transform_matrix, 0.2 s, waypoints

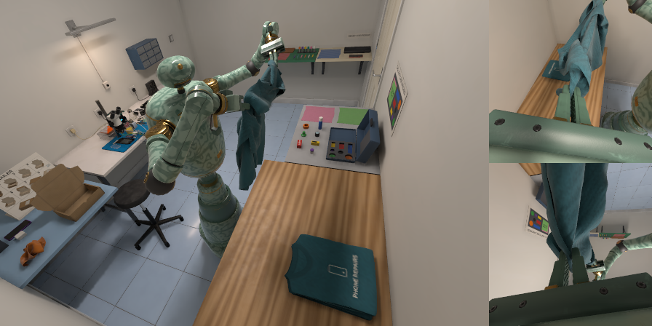R 422 -168 1496, 29 81 -50, -94 16 -29, 8. L 425 237 1493, 29 -80 -52, -94 -15 -29, 4. Base. Camera 730 -832 1884, -35 66 -67, 93 35 -14
right matrix: 0.154 -0.945 0.290 0.422 -0.559 0.158 0.814 -0.168 -0.814 -0.287 -0.504 1.496; gripper: 0.008
left matrix: -0.154 -0.945 0.290 0.425 -0.573 -0.153 -0.805 0.237 0.805 -0.290 -0.518 1.493; gripper: 0.004
base: 0.000 0.000 0.000

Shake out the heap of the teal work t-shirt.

right matrix: 0.153 -0.944 0.291 0.424 -0.561 0.160 0.812 -0.168 -0.814 -0.288 -0.505 1.495; gripper: 0.005
left matrix: -0.154 -0.944 0.291 0.426 -0.571 -0.156 -0.806 0.239 0.806 -0.290 -0.515 1.492
base: 0.006 0.031 0.001
